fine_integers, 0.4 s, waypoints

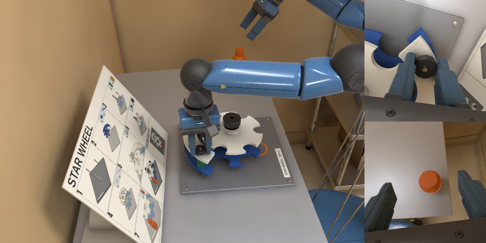R 398 -424 1016, 60 5 -80, 6 -100 -2, 84. L 618 98 958, 0 1 -100, 100 6 0, 29. Base. Camera 656 755 1611, 0 -76 -65, -100 5 -7
39843,-42377,101577,-29432,-799,-9815,8351,61838,9766,95827,-21473,-22881,-88,2878,0,0,0

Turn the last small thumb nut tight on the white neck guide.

39843,-42385,101573,-29431,-798,-9815,8351,61855,9763,95789,-23801,-20453,-85,0,-6,3,0
